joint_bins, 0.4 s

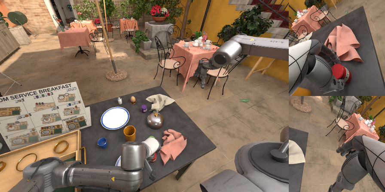R joints 56 104 -60 101 -102 54 -132, 559 -540 1084, 1 1 -100, 91 -42 0, 104, tips 9 -10 133, 25 112 135, 7 113 135, -11 113 131. L joints 45 16 -88 129 14 -82 55, 328 -147 865, 0 0 -100, -50 87 0, 35, tips 14 -24 134, 26 -74 135, 7 -74 135, -11 -44 62. Torso joints 757. Base. Head -20 41. Camera 133 -32 1464, 70 -26 -66, -34 -94 0

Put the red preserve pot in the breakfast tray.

128 128 128 128 128 128 128 255 128 128 128 128 128 128 128 128 128 128 128 128 144 125 148 149 152 103 132 48 128 128 128 128 128 128 128 128 128 128 127 127 128 128 128 128 128 128
